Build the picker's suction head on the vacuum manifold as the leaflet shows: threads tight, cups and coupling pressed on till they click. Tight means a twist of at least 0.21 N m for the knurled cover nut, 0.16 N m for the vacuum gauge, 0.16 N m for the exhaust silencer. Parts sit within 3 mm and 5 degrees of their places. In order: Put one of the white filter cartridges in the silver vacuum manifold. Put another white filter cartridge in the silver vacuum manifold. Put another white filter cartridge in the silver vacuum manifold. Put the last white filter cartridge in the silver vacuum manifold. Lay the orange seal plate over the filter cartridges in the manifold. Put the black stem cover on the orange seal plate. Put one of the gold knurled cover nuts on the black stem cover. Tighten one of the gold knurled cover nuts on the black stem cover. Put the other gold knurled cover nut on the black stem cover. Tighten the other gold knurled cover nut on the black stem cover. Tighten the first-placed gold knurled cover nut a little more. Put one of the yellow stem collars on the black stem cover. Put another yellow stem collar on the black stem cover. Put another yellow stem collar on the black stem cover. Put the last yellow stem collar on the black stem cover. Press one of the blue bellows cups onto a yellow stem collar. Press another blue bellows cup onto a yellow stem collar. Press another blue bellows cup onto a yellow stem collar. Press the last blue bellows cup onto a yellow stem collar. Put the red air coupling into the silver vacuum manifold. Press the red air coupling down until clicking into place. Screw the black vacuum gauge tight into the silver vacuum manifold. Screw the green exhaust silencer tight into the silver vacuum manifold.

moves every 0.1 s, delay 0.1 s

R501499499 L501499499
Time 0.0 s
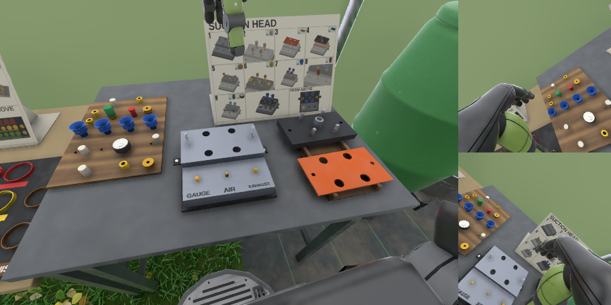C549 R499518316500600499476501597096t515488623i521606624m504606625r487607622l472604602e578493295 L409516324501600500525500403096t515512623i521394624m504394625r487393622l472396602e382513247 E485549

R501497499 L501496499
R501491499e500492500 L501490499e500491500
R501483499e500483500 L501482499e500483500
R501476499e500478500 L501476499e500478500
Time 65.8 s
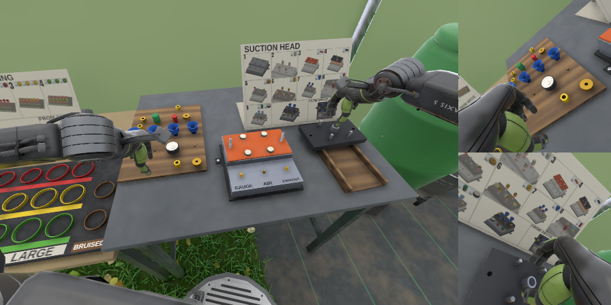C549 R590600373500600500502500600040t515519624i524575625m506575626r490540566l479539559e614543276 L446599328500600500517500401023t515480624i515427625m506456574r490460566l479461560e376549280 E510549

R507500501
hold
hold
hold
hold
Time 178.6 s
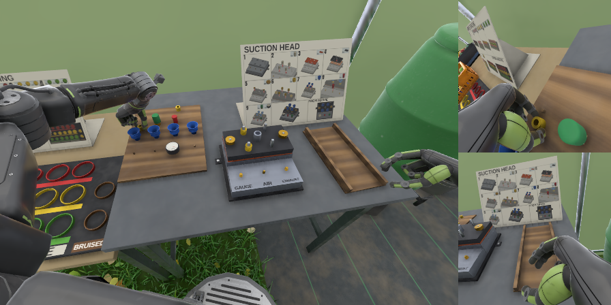C549 R606602317429570507510499600037t515521624i523573625m507573625r490540566l479539559e625588218 L414619389500600500594500465008t515470624i516438626m507457574r490460566l479461559e406552312 E510549

Li500504499
Lt500492498i501509497m500500498r500499498l500500498
Lt501485495i502514494m500500497r500500497
Lt502484495i503514494m500500497r500500497l501500497
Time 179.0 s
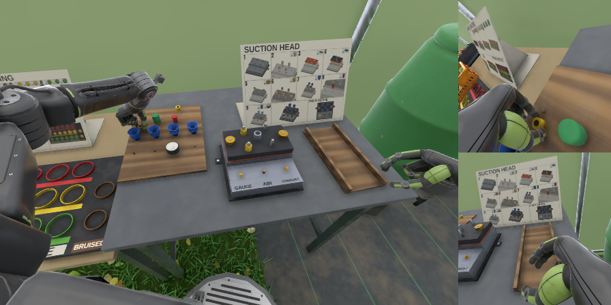C549 R606602317429570507510499600037t515521624i523573625m507573625r490540566l479539559e625588218 L414619389500600500594500465006t515470625i516441626m507457573r490460566l479461559e406552312 E510549

L501494499t502483495i503516495m500500497r500500497
L503485499i503516495m500500497r500500497l501499498
L511477497500501500500t502484495m500500497r500500497l500500498e501488500
L523473494500504500500i502516494m500500497r500500497l500500498e503483501
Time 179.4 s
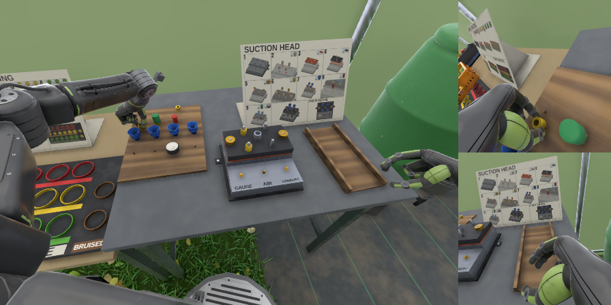C549 R606602317429570507510499600037t515521624i523573625m507573625r490540566l479539559e625588218 L415616389500600500594500465005t515469624i517441626m507456569r490460562l479460556e406550312 E510549

L534472492500506500500
L541474491500507500500m500500497r500499497l500499498
L546477491500508500500
L548479490500509500500
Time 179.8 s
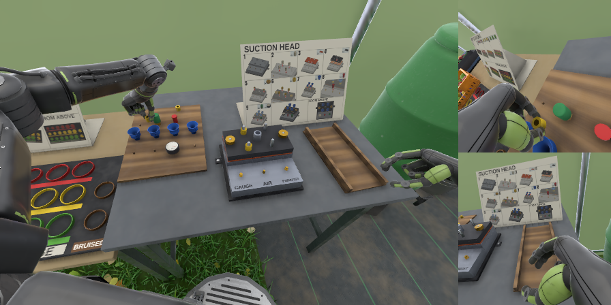C549 R606602317429570507510499600037t515521624i523573625m507573625r490540566l479539559e625588218 L429605386500600500591500458005t515469624i517441626m507456566r490460559l479460553e407544313 E510549

L548482490500510500500m500499498r500499499l500499499e517488507
L549483490500511499500
L548485489499512499500
L549486489499512500500t503484495r499499499l500499499
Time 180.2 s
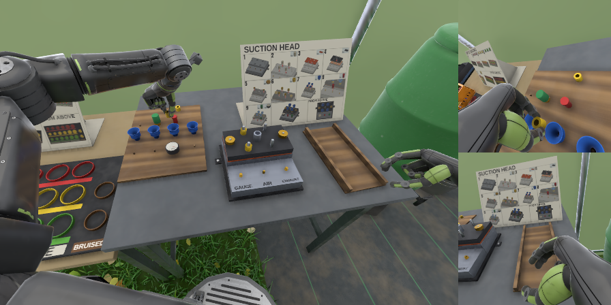C549 R606602317429570507510499600037t515521624i523573625m507573625r490540566l479539559e625588218 L451597382500600501583501445005t515469624i517441626m507455563r490459557l478459552e414539316 E510549

L549487490500512500500e525492508
L549488490500512500500e526492507
L550489489500513500500e529493507
L549490489500512499500e529495506
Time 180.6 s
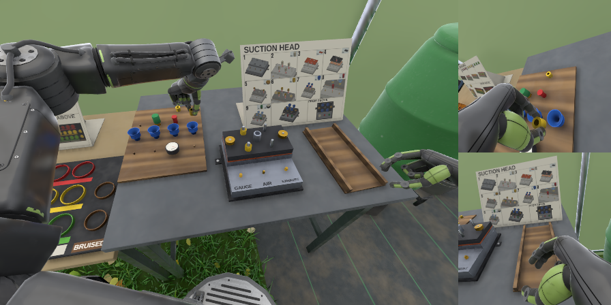C549 R606602317429570507510499600037t515521624i523573625m507573625r490540566l479539559e625588218 L473592377499600500571501430005t516469624i517441626m507455563r490458556l478458551e425536319 E510549

L550490489500512499500e531495505
L550491490500511499500e534495504
L550492490500511499500e536496503
L551493489500511500500e538498501
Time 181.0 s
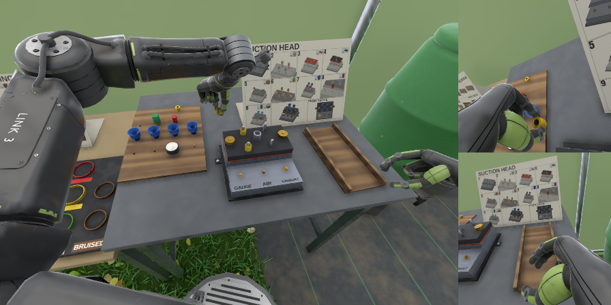C549 R605602317429570507510499600037t515521624i523573625m507573625r490540566l479539559e624588218 L495588373500600500558500418005t516469624i517441626m507455563r490458556l478458551e439534321 E510549

L550495489500509500500e541501500
L550498489501508499500e542501498
L545502490501506499500
L537505492500504500500
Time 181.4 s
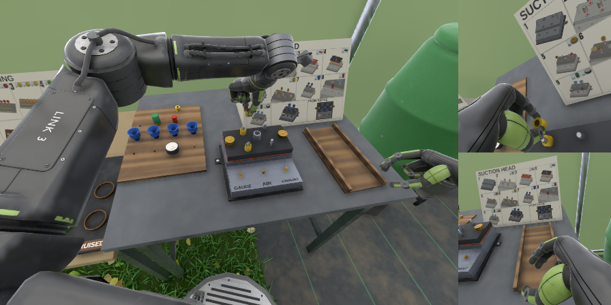C549 R605602317429570507510499600037t515521624i523573625m507573625r490540566l479539559e624588218 L518586368500600500545500411003t516467624i517443625m507455563r490458556l478458551e456533321 E510549

L525509494500503500500
L511513497
L502511499
hold
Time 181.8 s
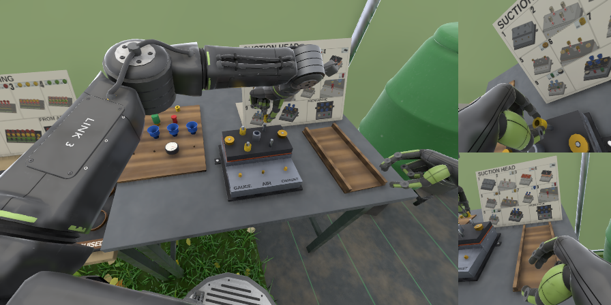C549 R605602317429570507510499600037t515521624i523573625m507573625r490540566l479539559e624588218 L530591366499600500541500409003t516467624i517443625m507455563r490458556l478458551e466537320 E510549

hold
hold
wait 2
L498499499
L497499499
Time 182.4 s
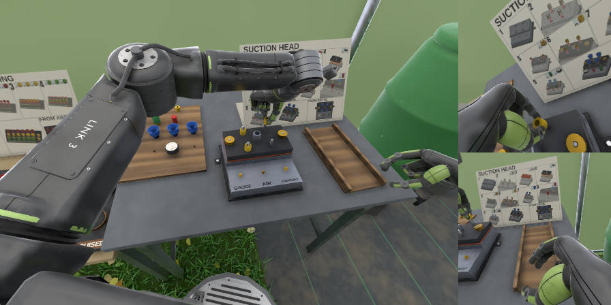C549 R605602317429570507510499600037t515521624i523573625m507573625r490540566l479539559e624588218 L530592366499600500541500409003t516467624i517443625m507455563r490458556l478458551e466538320 E510549

hold
hold
hold
hold
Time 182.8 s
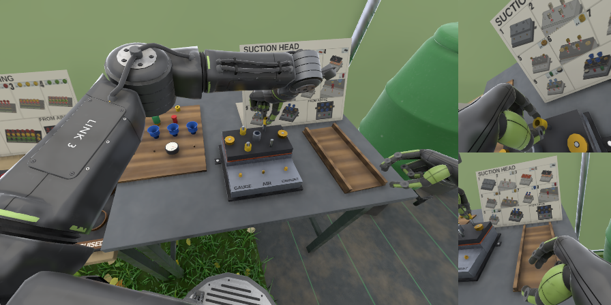C549 R605602317429570507510499600037t515521624i523573625m507573625r490540566l479539559e624588218 L530592366500600500541500409003t516467624i517443625m507455563r490458556l478458551e466537320 E510549

L498500500501500500500
L497502500
L498503499
L499504499
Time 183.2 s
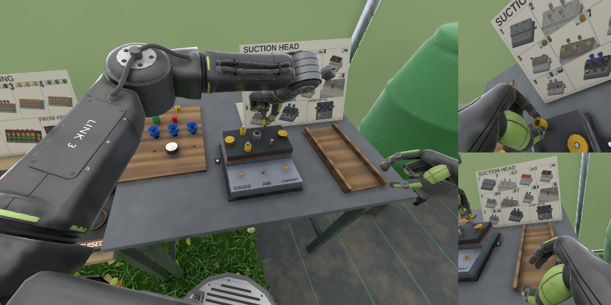C549 R605602317429570507510499600037t515521624i523573625m507573625r490540566l479539559e624588218 L529592366499600501541501409003t516467624i517443625m507455563r490458556l478458551e465538320 E510549

L499504499
L499505499
L499505499
L499504499
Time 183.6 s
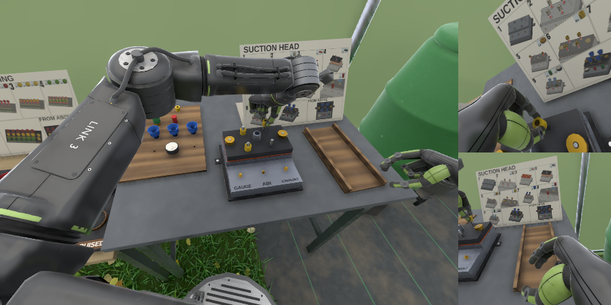C549 R605602317429570507510499600037t515521624i523573625m507573625r490540566l479539559e624588218 L529595366499600501541501409003t516467624i517443625m507455563r490458556l478458551e465539320 E510549

L499504499
L499504499
L499504499
L499504499
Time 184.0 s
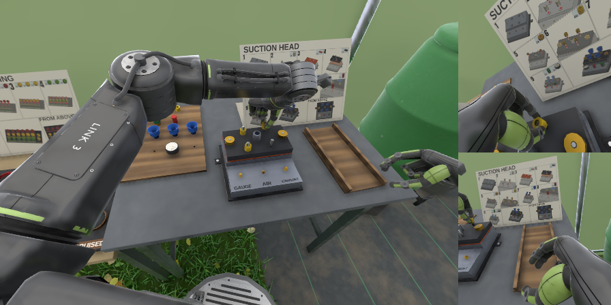C549 R605602317429570507510499600037t515521624i523573625m507573625r490540566l479539559e624588218 L529597366499600501541501409003t516467624i517443625m507455563r490458556l478458551e466540320 E510549

L499505499
L499505499
L499505499
L499503499
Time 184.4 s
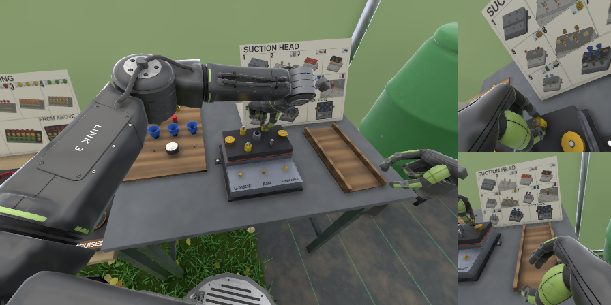C549 R605602317429570507510499600037t515521624i523573625m507573625r490540566l479539559e624588218 L529600366499600501541501409004t516468624i517442625m507455563r490458556l478458551e466542321 E510549

hold
hold
Lt501492498i500508498
Lt500499500i500501500
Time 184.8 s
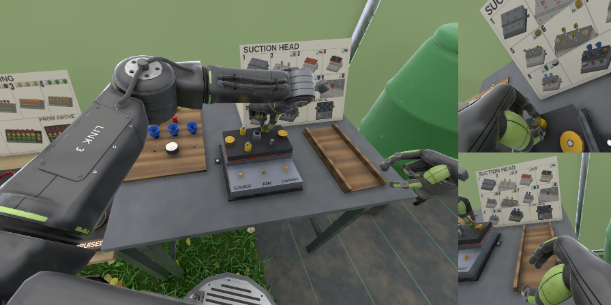C549 R605602317429570507510499600037t515521624i523573625m507573625r490540566l479539559e624588218 L529600366499600501541501409005t516469624i517442626m507455563r490458556l478458551e466542321 E510549

Lt500502500i500498500
Lt500503500i500496500
Lt500505499i500492499m500500502r500501502l500501501
Lt500505500i499493500m500503504r501503503l501502504
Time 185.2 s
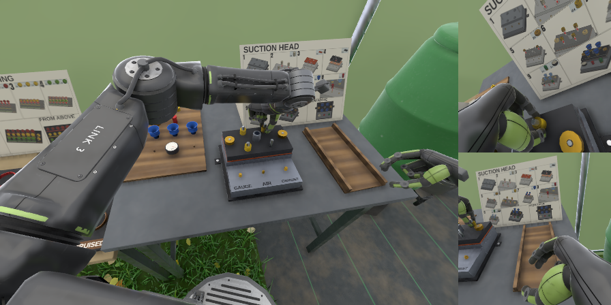C549 R605602317429570507510499600037t515521624i523573625m507573625r490540566l479539559e624588218 L529601366499600501541501409009t515472624i516439626m507455563r490458556l478458551e466542321 E510549

Lt500501500m500501507r500501506l500501503
Li499499500m500500506r500500504l501502505
L499493499m499499505r500501503l500500503e503495499
L498482500m499500504r500500502l500500503e502487498
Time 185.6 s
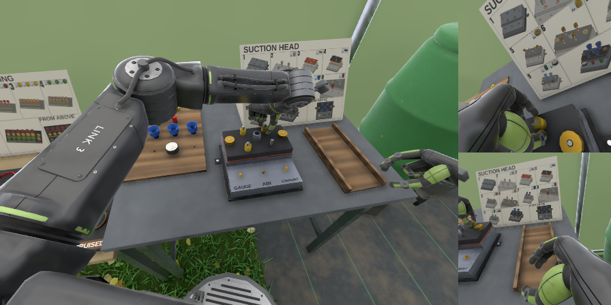C549 R605602317429570507510499600037t515521624i523573625m507573625r490540566l479539559e624588218 L529601366499600501541501409015t515475624i515432626m507457570r490460561l478460555e466542321 E510549

L492473504t500501500i500499500r500500502l500500502
L480469511501499499500r500500502
L469473518501499498500m500499501r500500502
L460484523501499497500r500500502l501500501
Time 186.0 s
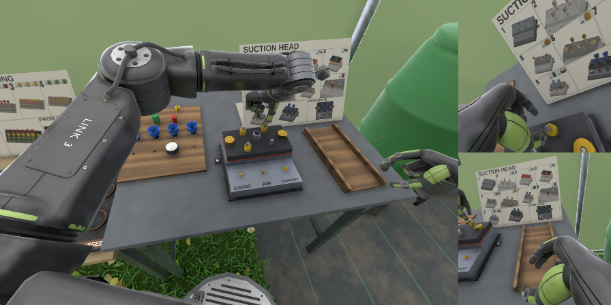C549 R605602317429570507510499600037t515521624i523573625m507573625r490540566l479539559e624588218 L525591368500600502542502409015t515475624i515432626m506457573r490460564l478460558e462536321 E510549

L455494526502498497500
L454501527502498496500l501501501e464501502
L455504526502498496500
L455506526502498496500
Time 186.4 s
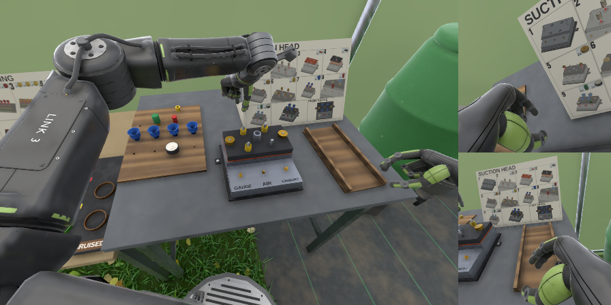C549 R605602317429570507510499600037t515521624i523573625m507573625r490540566l479539559e624588218 L508588380505600504544501410016t515475624i515431626m506456574r490460566l479460559e446535322 E510549

L455509526502498496500
L455510526502497496500
L455512526502497495500e475509497
L456513526503498495500
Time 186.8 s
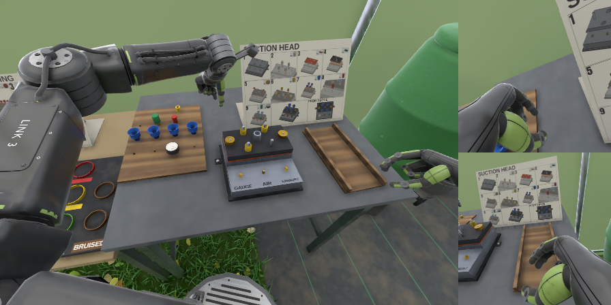C549 R605602317429570507510499600037t515521624i523573625m507573625r490540566l479539559e624588218 L489591392510599507547501412016t515475624i515431626m506456574r490460566l479461560e432540321 E510549

L456513525503498496500
L456514525502498496500
L456515526502498496500
L457515525503498496500e490512498
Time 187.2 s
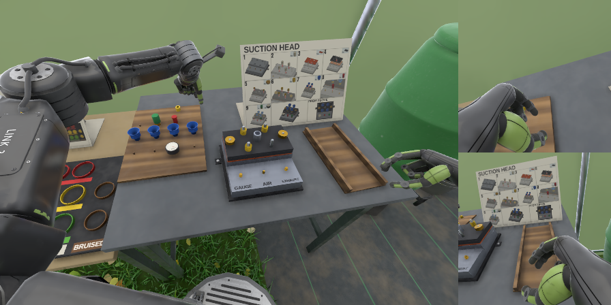C549 R606602317429570507510499600037t515521624i523573625m507573625r490540566l479539559e625588218 L470598404517598510550500413016t515475624i515431626m506456574r490460566l479461560e422545319 E510549

L459515524502498497500e495511498
L461515523502498498500e501512501
L468512519
L475509514501499499500
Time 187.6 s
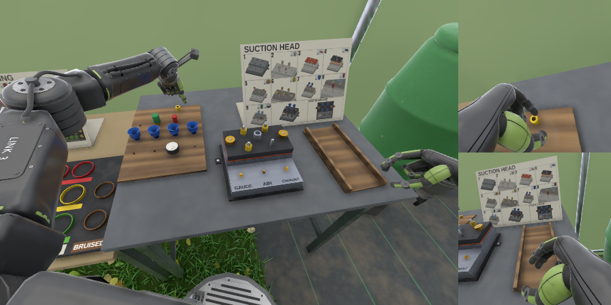C549 R606602317429570507510499600037t515521624i523573625m507573625r490540566l479539559e625588217 L452605415521597513552500415016t515475624i515431626m506456574r490460566l479461560e420550319 E510549

L485506508
L493502503
hold
hold
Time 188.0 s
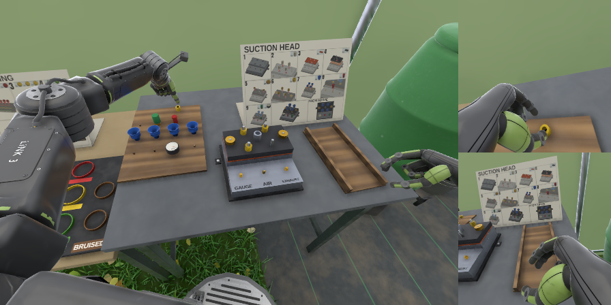C549 R606602317429570507510499600037t515521624i523573625m507573625r490540566l479539559e625588217 L445608420522597514553500415016t515475624i515431626m506456574r490460566l479461560e421553319 E510549

hold
hold
L500499499
L501499499
hold
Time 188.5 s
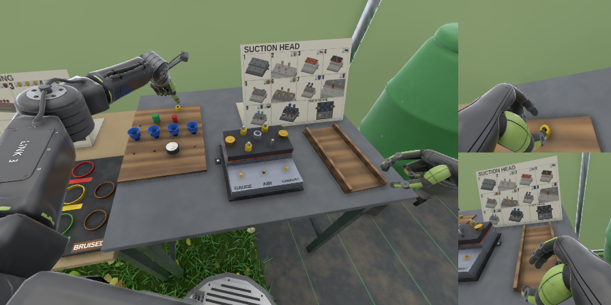C549 R606602317429570507510499600037t515521624i523573625m507573625r490540566l479539559e625588217 L445608420522597514553500415016t515475624i515431626m506456574r490460566l479461560e422553319 E510549

hold
hold
L499509498
L499519497
L499521498
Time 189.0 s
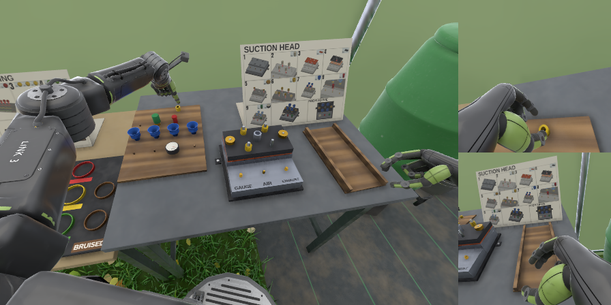C549 R606602317429570507510499600037t515521624i523573625m507573625r490540566l479539559e625588218 L446609420522597514553500415016t515475624i515431626m506456574r490460566l479461560e422554319 E510549

L499517499
L500512499
L499508499
L499504499
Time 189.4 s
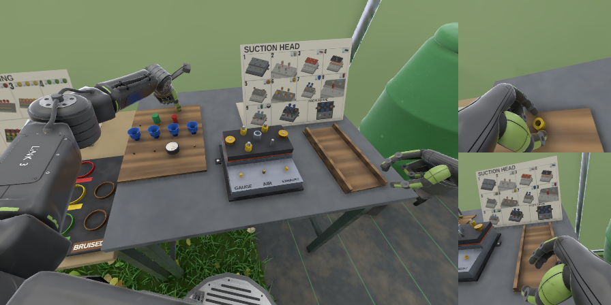C549 R606602317429570507510499600037t515521624i523573625m507573625r490540566l479539559e625588217 L446617419522597514553500415016t515475624i515431626m506456574r490460566l479461560e423558319 E510549

hold
hold
Lt500495500i500506500
hold
Li500506500
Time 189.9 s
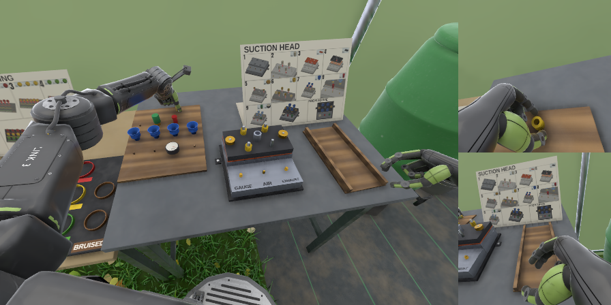C549 R606602317429570507510499600037t515521624i523573625m507573625r490540566l479539559e625588217 L446619419522597514553500415015t515474624i515432626m506456574r490460566l479461560e423559319 E510549

Lt499496500i500506500
Li500506500
Lt500499500i500503500
Lt501495499i501507498r500499499l500500499
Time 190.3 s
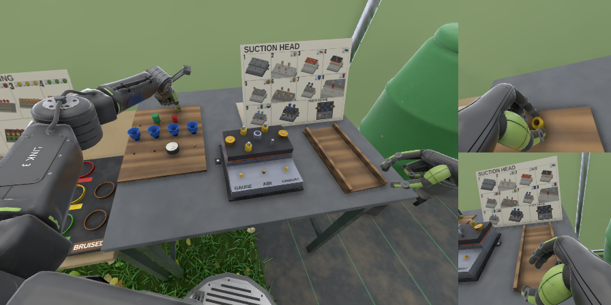C549 R606602317429570507510499600037t515521624i523573625m507573625r490540566l479539559e625588217 L446619419522597514553500415007t515470625i515439626m506456574r490460566l479461560e423559319 E510549

Lt501489496i502512495m500500497r500500497l500500498
L500498498t502484495i503516494l501500497
L502491497i503514495m500500497r500500497
L505483494500501500500t501483495i502515495m500500497r500500497l501500497
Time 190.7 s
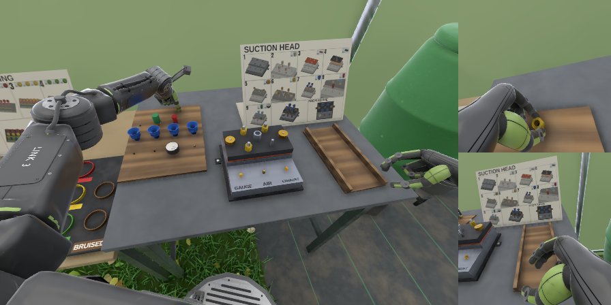C549 R606602317429570507510499600037t515521624i523573625m507573625r490540566l479539559e625588217 L446619419522597514553500415006t515469624i516441625m506456572r490460564l479461558e423559319 E510549

L514478487500505500500m500500497r500500497
L523477480500509500500m500500497r500500497l500500498e484482495
L530478474500512500500t502484495m500500497r500500497l500500498
L533479472500515499500
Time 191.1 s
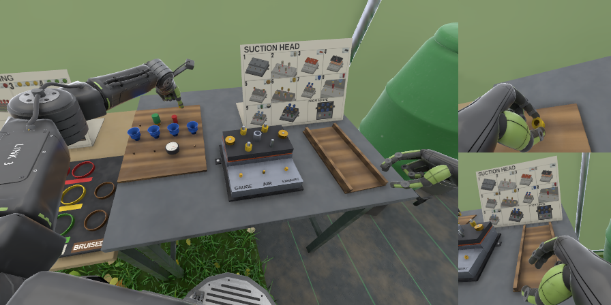C549 R606602317429570507510499600037t515521624i523573625m507573625r490540566l479539559e625588217 L452610414522597513547501412005t515469624i516441626m506456568r490460560l479461555e417553318 E510549

L533482472499517499500m500500497r500499498l500499498
L532484473499518500500
L531486474500518500500m500500497
L529487476500518500500m500499498r499499499l500499499
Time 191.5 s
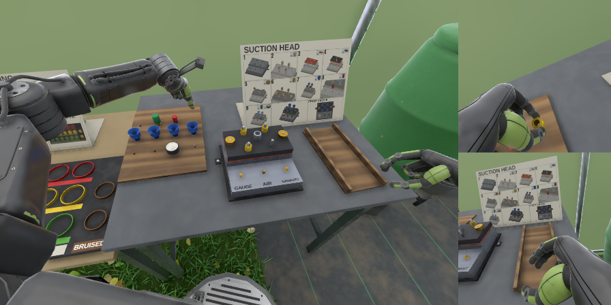C549 R606602317429570507510499600037t515521624i523573625m507573625r490540566l479539559e625588218 L467603402525597507524501403005t515469624i516441626m506456565r491460558l479460552e411549315 E510549

L527488478499518499500e498492498
L527488478499518499500e499494499
L526489477500518500500m500500499r500498499l500499499e500497500
L526489478500518500500
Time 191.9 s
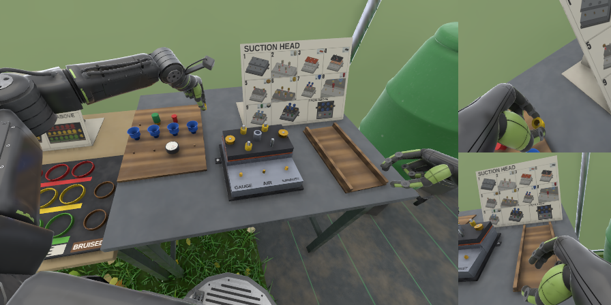C549 R606602317429570507510499600037t515521624i523573625m507573625r490540566l479539559e625588218 L479597392525597500497500400006t515469624i516441626m506455563r490459557l478459552e410546314 E510549

L526491478500518500500
L526490479500517499500
L526491478499517499500
L527491478499518500500
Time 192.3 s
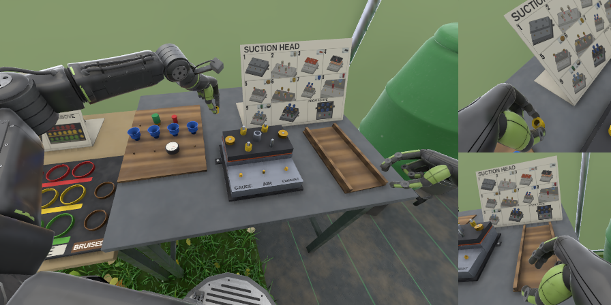C549 R606602317429570507510499600037t515521624i523573625m507573625r490540566l479539559e625588218 L491594382524597493471501404006t515469624i516441626m506455562r490457556l478458551e411546315 E510549

L526492478500518500500
L528492477500518499500e511498505
L529492476500517499500
L530491475500517500500
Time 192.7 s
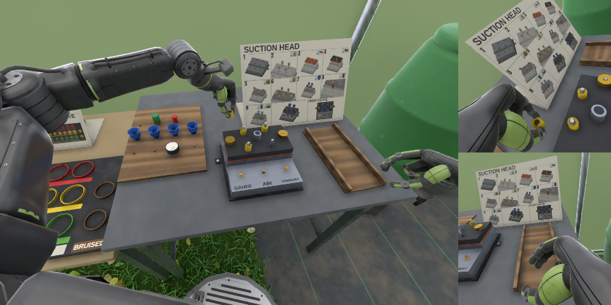C549 R606602317429570507510499600037t515521624i523573625m507573625r490540566l479539559e625588218 L504591372521597486446500416006t515469624i516441626m506455562r490457556l478458551e415546317 E510549

L532493473500517500500
L534493471500517500500
L536494470499517500500e523500507
L537497469499515500500e526499507
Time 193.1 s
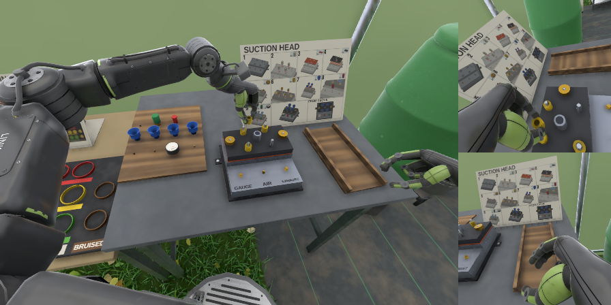C549 R606603317429570507510499600037t515521624i523573625m507573625r490540566l479539559e625588218 L518588360517597482426500433006t515469624i516441626m506455562r490457556l478458551e422546319 E510549

L532501474500510499500e521501505
L523506480500506499500e515502503
L512510488e509505502
L504512494500501500500
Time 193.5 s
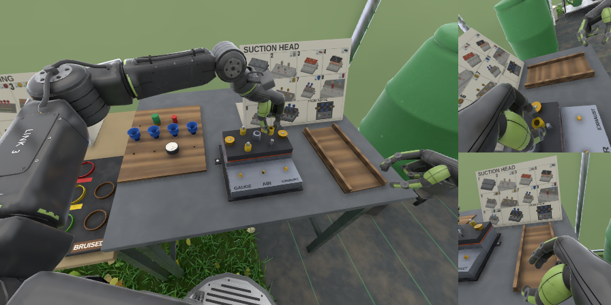C549 R605602317429570507510499600037t515521624i523573625m507573625r490540566l479539559e624588218 L532588349514597478416500446006t515469624i516441626m506455562r490457556l478458551e431546322 E510549

L500507499
hold
hold
hold
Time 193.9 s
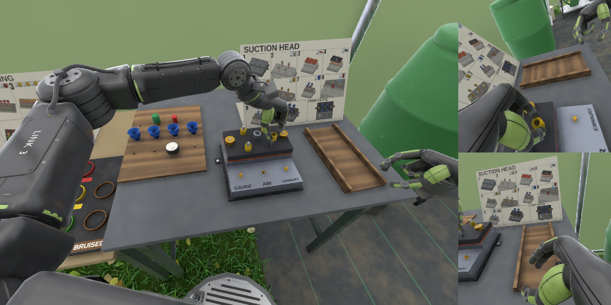C549 R605602317429570507510499600037t515521624i523573625m507573625r490540566l479539559e624588218 L533592348513597478415500447006t515469624i516441626m506455562r490457556l478458551e433548322 E510549

hold
L498499499
hold
L498499499
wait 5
L499501500
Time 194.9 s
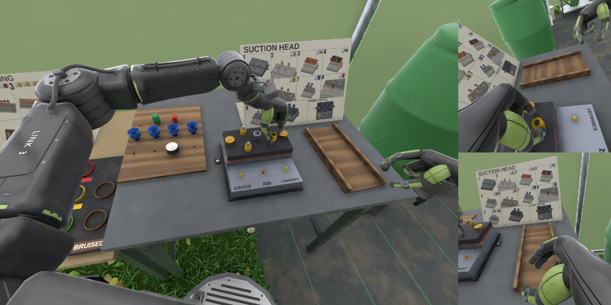C549 R605602317429570507510499600037t515521624i523573625m507573625r490540566l479539559e624588218 L533592348513597478415500447006t515469624i516441626m506455562r490457556l478458551e433548322 E510549

L499503499
L499505499
L499505499
L498504499
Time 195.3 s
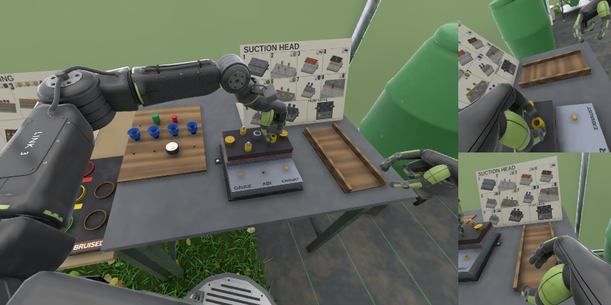C549 R605602317429570507510499600037t515521624i523573625m507573625r490540566l479539559e624588218 L533594348513597478415500447006t515469624i516441626m506455562r490457556l478458551e433548322 E510549

L499504499
L499504499
L499504499
L499504499
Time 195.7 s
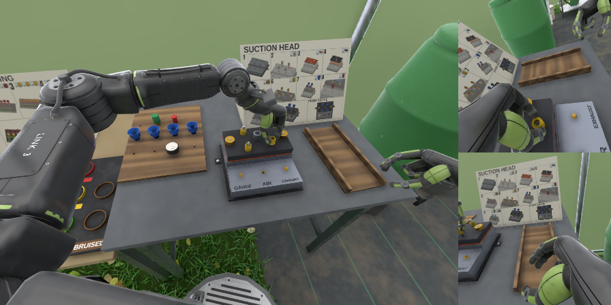C549 R605602317429570507510499600037t515521624i523573625m507573625r490540566l479539559e624588218 L533596348513597478415500447006t515469624i516441626m506455562r490457556l478458551e433550322 E510549

L499505500
L499505500
L498504499
L498504499
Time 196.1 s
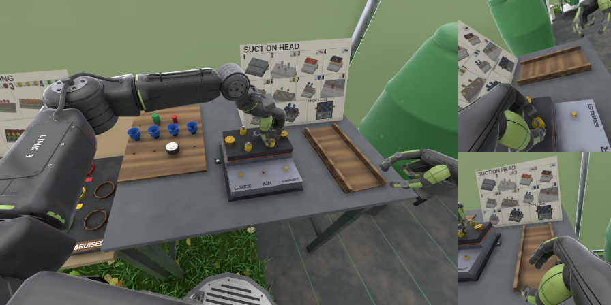C549 R605602317429570507510499600037t515521624i523573625m507573625r490540566l479539559e624588218 L533599348513597478415500447006t516469624i516441626m506455562r490457556l478458551e433551322 E510549

L499504499
L499502499
L499500499
hold
